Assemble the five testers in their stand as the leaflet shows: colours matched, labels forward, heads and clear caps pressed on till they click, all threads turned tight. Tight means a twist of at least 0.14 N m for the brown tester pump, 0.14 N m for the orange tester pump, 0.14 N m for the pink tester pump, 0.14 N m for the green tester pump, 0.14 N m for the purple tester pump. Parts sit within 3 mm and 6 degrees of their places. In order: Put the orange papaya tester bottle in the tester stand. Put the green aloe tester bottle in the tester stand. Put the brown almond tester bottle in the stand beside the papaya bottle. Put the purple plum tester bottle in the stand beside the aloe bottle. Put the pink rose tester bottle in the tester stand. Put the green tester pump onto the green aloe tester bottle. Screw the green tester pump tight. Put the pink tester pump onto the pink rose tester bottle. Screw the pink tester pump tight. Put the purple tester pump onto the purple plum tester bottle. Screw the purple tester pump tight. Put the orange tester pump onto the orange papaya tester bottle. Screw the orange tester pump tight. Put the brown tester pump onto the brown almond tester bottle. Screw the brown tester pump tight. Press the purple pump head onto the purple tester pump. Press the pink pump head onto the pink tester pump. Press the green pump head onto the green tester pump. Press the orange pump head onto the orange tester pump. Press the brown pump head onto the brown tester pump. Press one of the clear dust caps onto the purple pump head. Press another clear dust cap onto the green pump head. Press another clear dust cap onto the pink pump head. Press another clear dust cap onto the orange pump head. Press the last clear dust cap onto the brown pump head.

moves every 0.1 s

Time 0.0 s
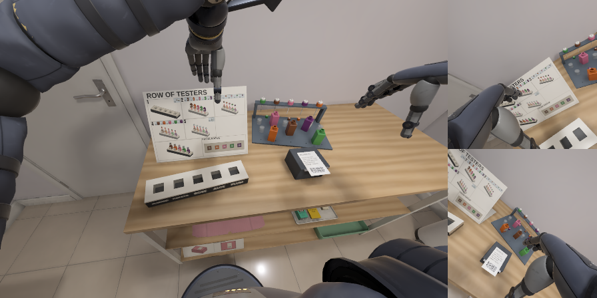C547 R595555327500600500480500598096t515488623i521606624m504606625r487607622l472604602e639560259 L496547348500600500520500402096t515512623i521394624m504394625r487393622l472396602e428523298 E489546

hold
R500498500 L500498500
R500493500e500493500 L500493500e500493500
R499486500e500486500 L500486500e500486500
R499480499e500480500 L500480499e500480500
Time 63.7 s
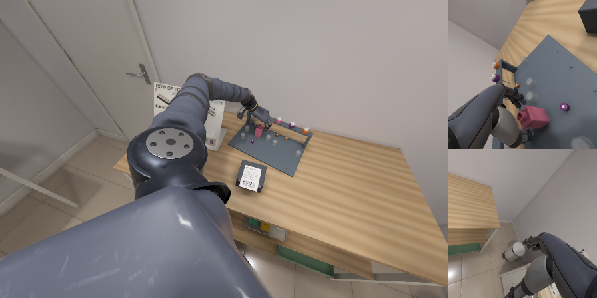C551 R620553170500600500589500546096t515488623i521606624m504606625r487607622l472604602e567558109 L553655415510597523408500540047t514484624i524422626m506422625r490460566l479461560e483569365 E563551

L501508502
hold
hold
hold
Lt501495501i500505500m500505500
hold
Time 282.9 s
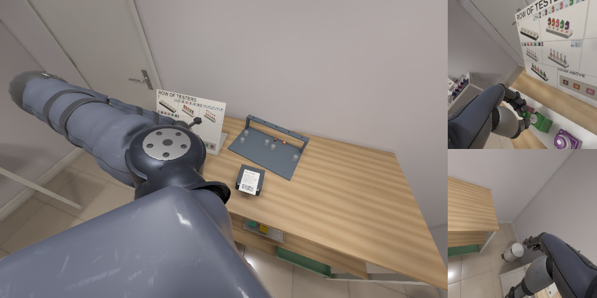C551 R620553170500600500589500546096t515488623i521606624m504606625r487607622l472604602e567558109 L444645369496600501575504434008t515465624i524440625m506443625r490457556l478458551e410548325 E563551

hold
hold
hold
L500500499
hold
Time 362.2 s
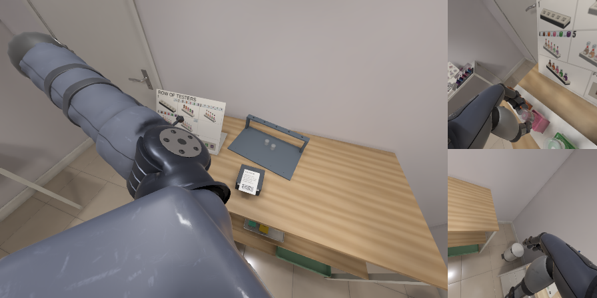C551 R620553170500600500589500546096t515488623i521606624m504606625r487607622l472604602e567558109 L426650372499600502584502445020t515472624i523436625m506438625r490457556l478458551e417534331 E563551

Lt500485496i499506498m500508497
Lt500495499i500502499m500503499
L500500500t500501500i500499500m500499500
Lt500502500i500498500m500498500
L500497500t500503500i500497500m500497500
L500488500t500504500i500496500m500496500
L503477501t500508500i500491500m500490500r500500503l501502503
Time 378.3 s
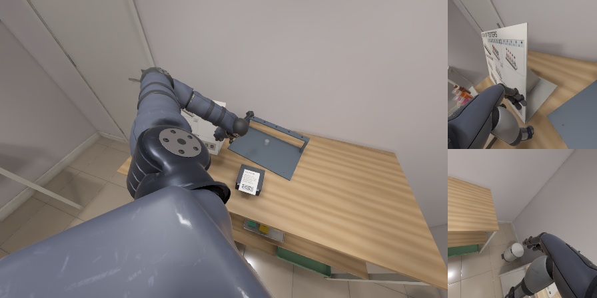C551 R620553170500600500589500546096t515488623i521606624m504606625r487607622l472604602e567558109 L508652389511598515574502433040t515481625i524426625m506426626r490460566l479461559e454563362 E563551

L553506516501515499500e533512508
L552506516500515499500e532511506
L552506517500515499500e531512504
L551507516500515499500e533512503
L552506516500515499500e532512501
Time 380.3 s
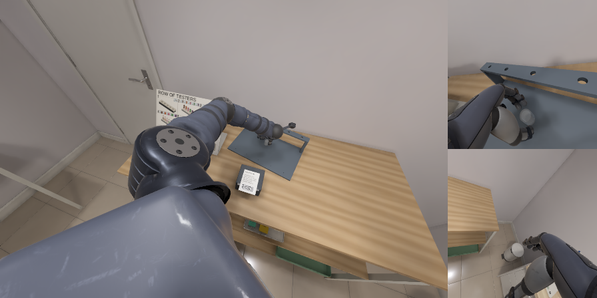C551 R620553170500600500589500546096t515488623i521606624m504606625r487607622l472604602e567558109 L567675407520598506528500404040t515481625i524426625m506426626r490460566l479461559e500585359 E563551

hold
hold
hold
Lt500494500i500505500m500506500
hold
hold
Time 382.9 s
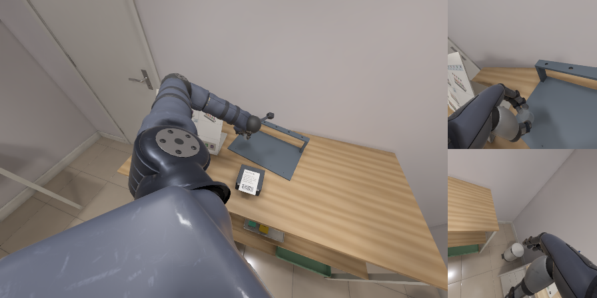C551 R620553170500600500589500546096t515488623i521606624m504606625r487607622l472604602e567558109 L529654397519598510544501410019t515471624i524436625m507437626r490459556l478459551e465568364 E563551

L447494486499492500500r499498499
L447493487499493500500
L447493487500493500500
L447494486500492500500
L448494487500492501500
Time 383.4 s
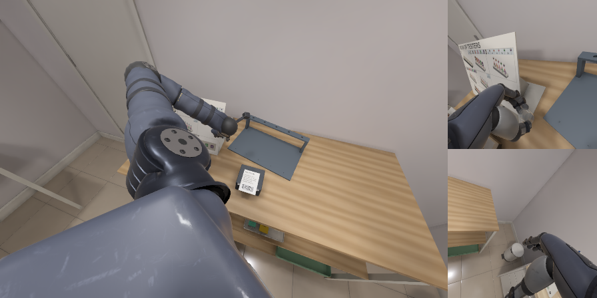C551 R620553170500600500589500546096t515488623i521606624m504606625r487607622l472604602e567558109 L501650390518598513556500417019t515471624i524436625m507437625r490457556l478458551e445557358 E563551

L448493487499493501500
L447493488499493500500e467478479
L447492489500492500500e468477477
L447493490500492500500e473477477
L446493491500492500500e476475476
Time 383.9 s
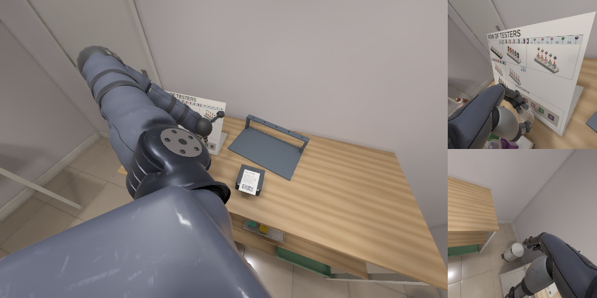C551 R620553170500600500589500546096t515488623i521606624m504606625r487607622l472604602e567558109 L473647384516598515567500426019t515471624i524436625m507437625r490457556l478458551e429545347 E563551

L447492493500492500500e477476474
L446492494500491501500
L446492494500491501500
L446492495500491500500
L446492497500491500500
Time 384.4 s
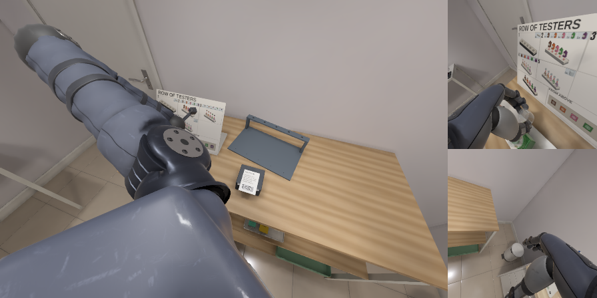C551 R620553170500600500589500546096t515488623i521606624m504606625r487607622l472604602e567558109 L444642381513598517578501438019t515471624i524436625m507437626r490457556l478458551e419532334 E563551

L446492498500491500500e488483475
L446491498500491500500e489485475
L446491498500491500500
L446491497500491501500
L446492497500492501500
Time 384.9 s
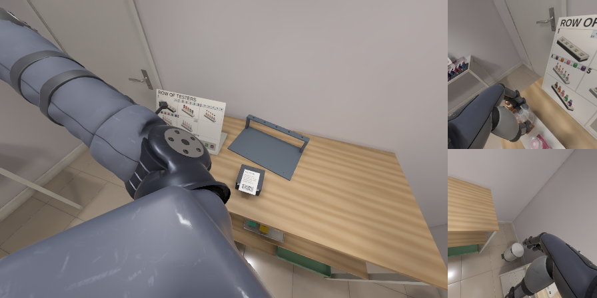C551 R620553170500600500589500546096t515488623i521606624m504606625r487607622l472604602e567558109 L415638380510598519587501451019t515471624i524436625m507437625r490457556l478458551e415524322 E563551

L446492498500491500500
L448496498500491500500
L450503498500492500500
L462512499500494501500t503480494m499511496
L482520500
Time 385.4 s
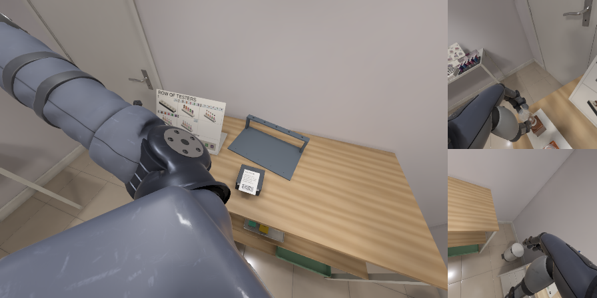C551 R620553170500600500589500546096t515488623i521606624m504606625r487607622l472604602e567558109 L391640379507598521593501463019t515471624i524436625m506437626r490457556l478458551e414523320 E563551

L497519500
L501510500
Lt501486496i499506499m500507497
hold
Lt500486496
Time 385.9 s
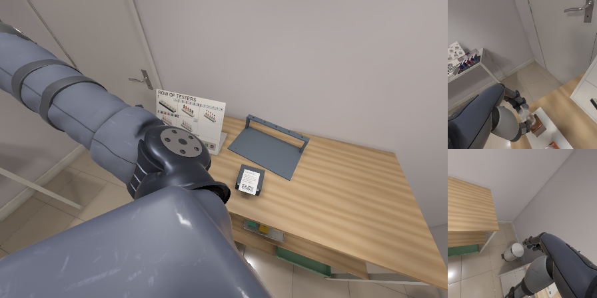C551 R620553170500600500589500546096t515488623i521606624m504606625r487607622l472604602e567558109 L391643379507598520593501463020t516471624i524436625m506437626r490457556l478458551e412528321 E563551

hold
L500501501
L500503501499499501500
L500506501497499503500
L500509501
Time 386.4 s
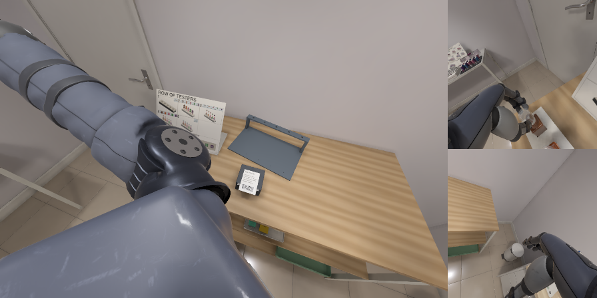C551 R620553170500600500589500546096t515488623i521606624m504606625r487607622l472604602e567558109 L391645379505598519593502464020t515471624i524436625m506437626r490457556l478458551e413529323 E563551

L500512501
L499511501
L500508500
L500506499
L500507499
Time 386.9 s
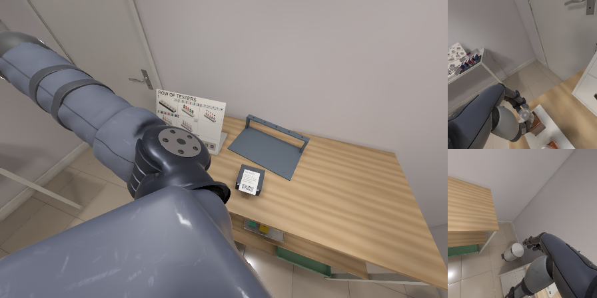C551 R620553170500600500589500546096t515488623i521606624m504606625r487607622l472604602e567558109 L391650379504598518593503464020t515471624i524436625m506437626r490457556l478458551e413533325 E563551

L500507500
L500508500t500485496i498507498m500508497
L500508501t500483495i498509497m500509496
Lt500482494m500510496
L501503501t501480494i498510497
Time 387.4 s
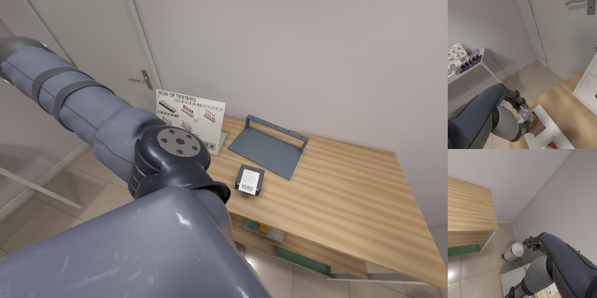C551 R620554170500600500589500546096t515488623i521606624m504606625r487607622l472604602e566558109 L390651380503598518593503464019t515471624i524436625m506437625r490457556l478458551e413534326 E563551

L501499501
L501497501
L500495500
Lt500486496i499507498m500508497
hold
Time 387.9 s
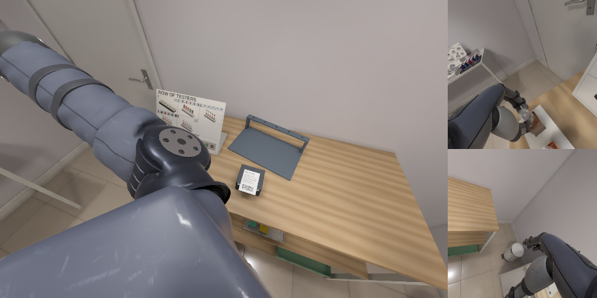C551 R620553170500600500589500546096t515488623i521606624m504606625r487607622l472604602e567558109 L391649379504598518593503464020t515471624i523436625m507437625r490457556l478458551e413532325 E563551

hold
hold
hold
L500503500
L500505500
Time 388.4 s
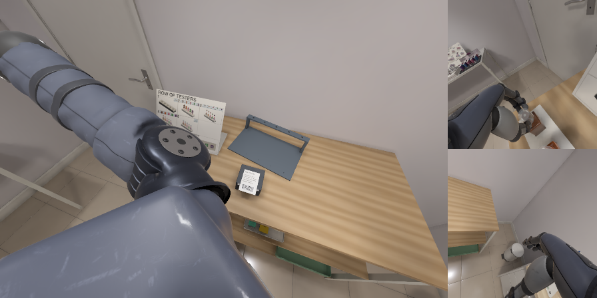C551 R620553170500600500589500546096t515488623i521606624m504606625r487607622l472604602e567558109 L391650379504598518593503464020t515471624i523436625m507437626r490457556l478458551e413533325 E563551

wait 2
Lm499508497
hold
Lt500489497i499505498m499506498
Lt500496499i500502499m500502499
L500500500t500501500i500499500m501499500
L500499500t500502500i500498500m501498500
L500497500t500503500i500497500m501497500
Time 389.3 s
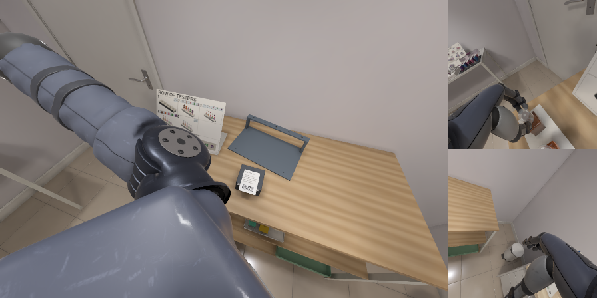C551 R620553170500600500589500546096t515488623i521606624m504606625r487607622l472604602e567558109 L391650379504598518593503464023t515473624i524434625m507435626r490457556l478458551e413533326 E563551

L500489500t500504500i500496500m500496500
L501479500t500508500i500492500m500490500r500502504l501502503
L502467497t500506500m500492500r500501504l500501503e503473487
L506461493m500495500r500502507l501502505
L515465483r500500504l500501503
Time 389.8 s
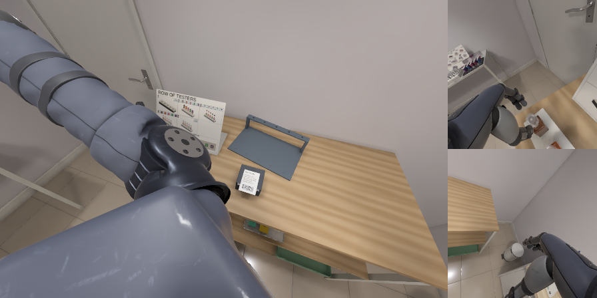C551 R620553170500600500589500546096t515488623i521606624m504606625r487607622l472604602e567558109 L391640378504598518593503464039t514480624i524426625m507426626r490458559l478460554e415522320 E563551

L525474474
L530482468r500500502l500500502
L532486466r500500502
L533487465e505482484
L533487465r500500502l501500502e509481490
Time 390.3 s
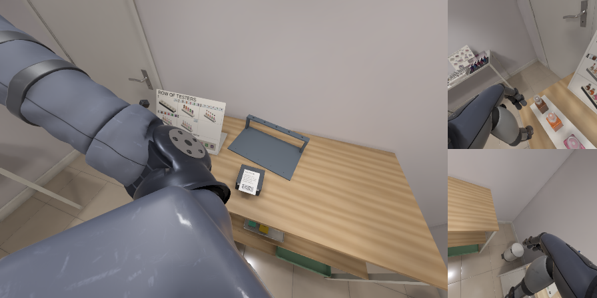C551 R620553170500600500589500546096t515488623i521606624m504606625r487607622l472604602e567558109 L407627362503598518593503464040t514481624i524426625m507426626r490459564l478460558e416511309 E563551

L533488466e510482491
L531489467e514482498
L525491474r500501501e516483505
L516494483e513488507
L508498493
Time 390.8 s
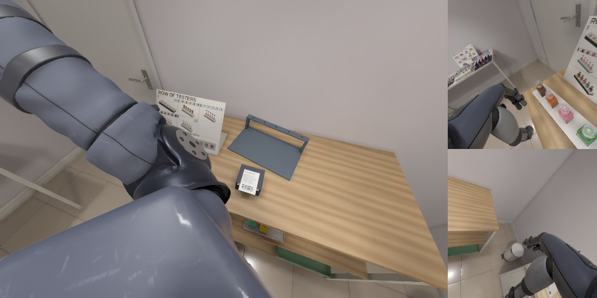C551 R620553170500600500589500546096t515488623i521606624m504606625r487607622l472604602e567558109 L421621347503598518593503464040t514481624i524426625m507426626r490460566l479461559e423502309 E563551

L502500498
L499501500
hold
hold
hold
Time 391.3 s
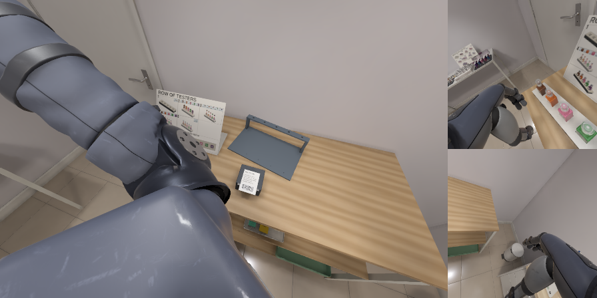C551 R620553170500600500589500546096t515488623i521606624m504606625r487607622l472604602e567558109 L422622346504598518593503464040t514481624i524426625m507426626r490460566l479461559e423502309 E563551

hold
hold
hold
hold
hold
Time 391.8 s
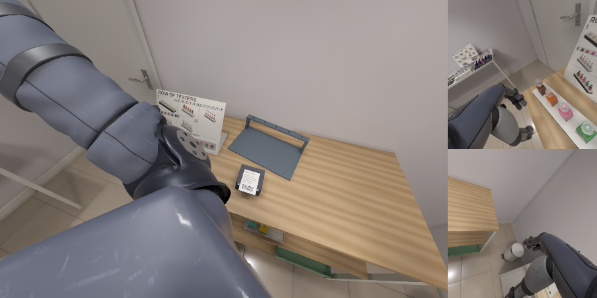C551 R620553170500600500589500546096t515488623i521606624m504606625r487607622l472604602e567558109 L422622346504598518593503464040t514481624i524426625m507426626r490460566l479461559e423502309 E563551

hold
hold
hold
hold
hold
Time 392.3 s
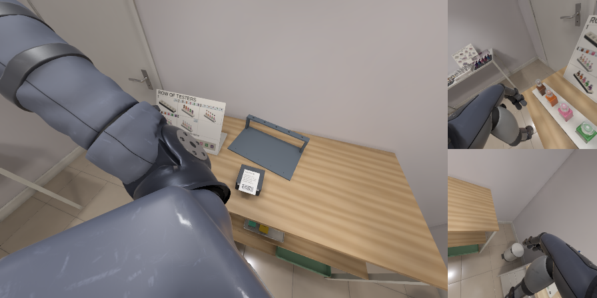C551 R620553170500600500589500546096t515488623i521606624m504606625r487607622l472604602e567558109 L422621346504598518593503464040t514481624i524426625m507426626r490460566l479461559e423502309 E563551

done
